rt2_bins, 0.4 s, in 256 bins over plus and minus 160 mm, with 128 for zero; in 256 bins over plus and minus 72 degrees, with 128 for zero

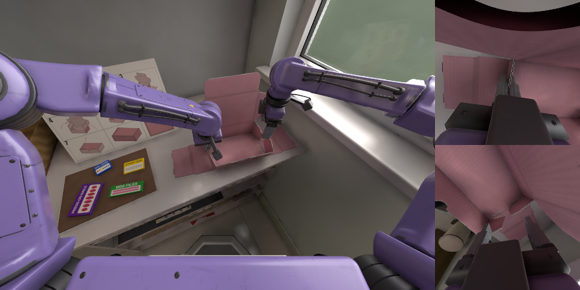R 521 -184 110, 10 -2 -99, 98 -14 11, 74. L 489 41 35, 30 6 -95, 21 -98 1, 6. Base. Head 0 52. Camera 125 -1 499, 62 0 -78, 0 -100 0

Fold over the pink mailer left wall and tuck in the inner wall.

0 122 127 127 118 136 156 20 128 128 128 128 128 128 245 128 128 128 128 128
